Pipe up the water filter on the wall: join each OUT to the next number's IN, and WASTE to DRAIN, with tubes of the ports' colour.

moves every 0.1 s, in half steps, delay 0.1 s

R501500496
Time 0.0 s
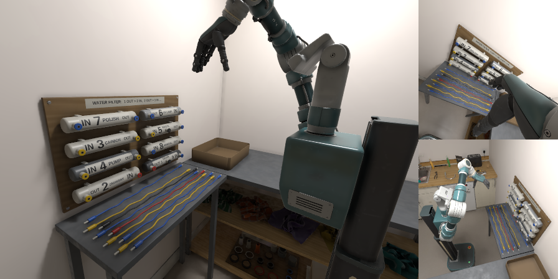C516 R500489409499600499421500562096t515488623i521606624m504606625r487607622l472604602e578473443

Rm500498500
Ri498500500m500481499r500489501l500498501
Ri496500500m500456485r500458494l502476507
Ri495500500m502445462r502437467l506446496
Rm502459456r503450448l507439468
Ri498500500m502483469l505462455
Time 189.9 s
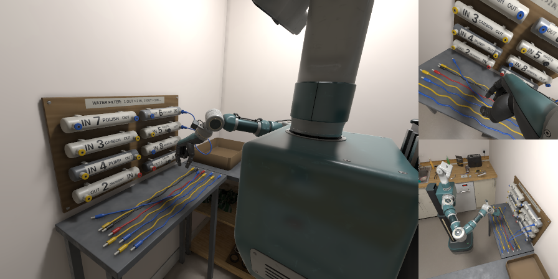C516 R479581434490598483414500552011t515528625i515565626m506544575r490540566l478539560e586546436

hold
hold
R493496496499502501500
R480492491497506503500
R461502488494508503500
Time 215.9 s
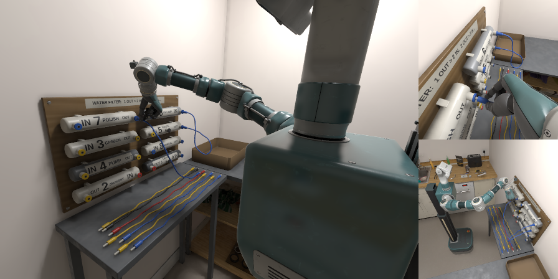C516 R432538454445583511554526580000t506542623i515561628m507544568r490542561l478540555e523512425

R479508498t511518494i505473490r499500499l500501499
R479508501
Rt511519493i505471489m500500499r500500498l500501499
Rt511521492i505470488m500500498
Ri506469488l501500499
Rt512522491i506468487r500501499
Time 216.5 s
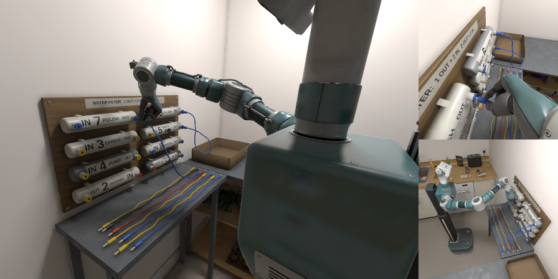C516 R431538454445583511554526580000t505543623i516561628m507544566r490542559l478541554e523512425

Rt512524491i506467486l500500499
Rt512525490i506466485m500501499r499501499
Rt512526489i507465484r500500499
hold
R479508498t513527488i507463483m500500499r500500498l500501499
R477506497
R476506495
hold
R473508495
R473510498
hold
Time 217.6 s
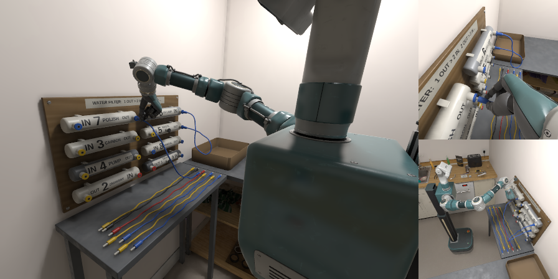C516 R431538454445583511555526580000t505543623i515561628m507545564r490542556l478542551e522512424

R473510501
R474508502
R475508500
hold
hold
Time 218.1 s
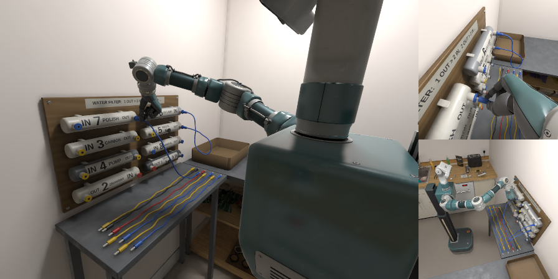C516 R431538454445583511555526579000t504544623i515561628m507545564r490542556l478542551e521512424

R485506493t513524490i506466485
R493506487t512510496i504479492m500500502r500499502l500500501
R497506489t510494501i501495497m500500505r500498507l501498504
R500506492t509488502i499501498m499499509r500498509l501498505
R509506492t509488502i499501498m500498506
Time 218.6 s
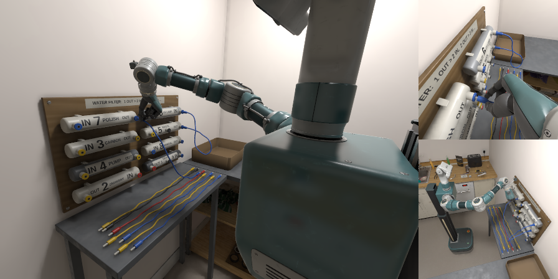C516 R431539454444582511554526580000t509540623i516562627m507545567r490541561l478541554e523512426

R521506491t506490501i499500498m500499505r500500504
R521500493t501497500m500500502l500500502
Ri500499499
Rt498502500i500500501l500500502
R500500497i500500501
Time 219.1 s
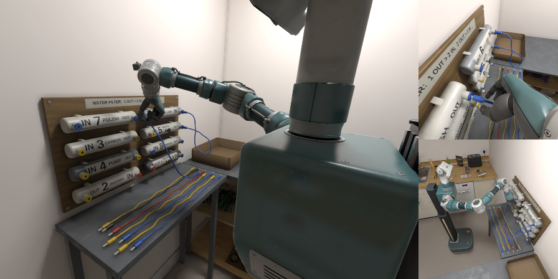C516 R434540453444582510553526581008t516530625i515562625m506544574r490540566l478540558e528513428

hold
Rt500506500i500496500l501499501
Ri500494500
Rt500506500i501494500
Rt500506500i501494500
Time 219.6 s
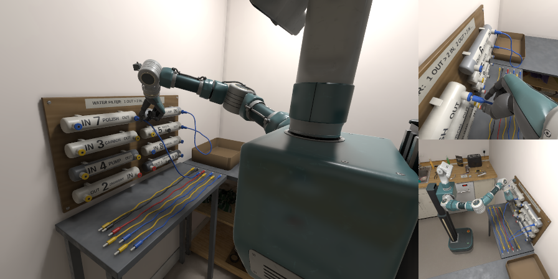C516 R434540453444582510553526581000t515536625i516559626m506544574r490540566l479539560e528513428

Rt500506500i501494500
Rt500507499i501493499
Rt500509499i501492498
Rt500508498i501492498
Rt501515495i502485495m500500498r500500497l500500498
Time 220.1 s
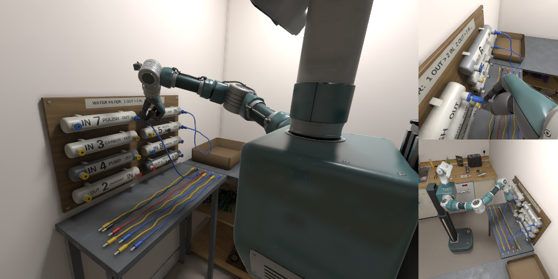C516 R435540453444582510553526581000t515538626i516556627m506543574r490540566l479539560e528513428

Rt502521491i504477491m500500497
R497500497t502527489i505473489m500500497r500500497l501500497
R496498499t503530487i506471487m500500497r500500497
R493498498t503533485i506470485m500500497r500500497l501500497
R490498498t503534484i506469484m500500497r500500497
R489498500m500500497r500500497l500500498
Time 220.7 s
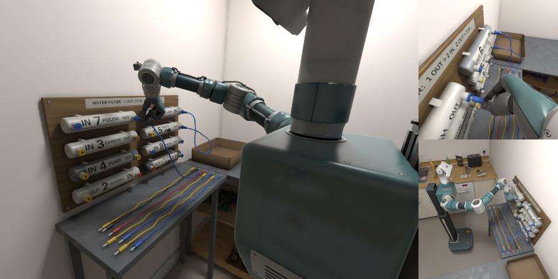C516 R435540453444582510553526580000t515538626i516554626m506544569r490540561l480539555e527513428

Rm500500497r500500497l500500498
Rm500500497l500500498
Rm500500497r500501498l500501498
Rm500501498
Rm500501498l500501499
